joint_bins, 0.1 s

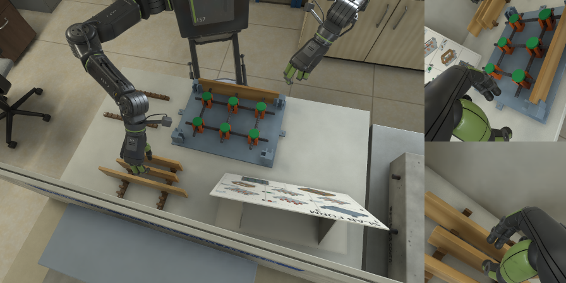R joints 103 43 -107 81 67 -66 68, 628 -287 125, -2 0 -100, 93 -38 -2, 24, tips 15 28 124, 24 66 125, 7 66 126, -10 40 66, -21 39 60. L joints 66 72 -45 116 104 -77 -19, 405 255 191, 1 0 -100, -49 87 0, 49, tips 15 -15 124, 24 -79 125, 6 -78 125, -10 -40 66, -22 -40 60. Torso joints 349. Base. Camera 976 -29 916, -45 -4 -89, 10 99 -9

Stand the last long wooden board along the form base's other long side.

124 126 129 115 130 134 118 61 128 128 128 128 128 128 128 128 128 128 128 128 128 128 128 128 128 128 128 128 128 128 131 128 128 128 128 128 128 128 128 128 128 128 128 128 128 128 128 128 128 128
